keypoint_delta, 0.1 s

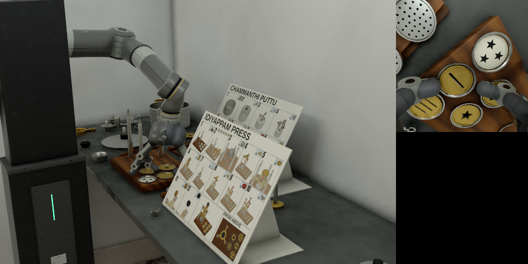R -124 615 1625, -15 99 4, -96 -15 24, 47, tips 0 -40 159, 30 94 177, 0 30 161, -30 95 176. Base. Camera 1437, -1 29 96, 100 3 0

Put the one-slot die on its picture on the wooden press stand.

R500491501505502498493499501t500496504i500509496m500506502r500509496 B500500500
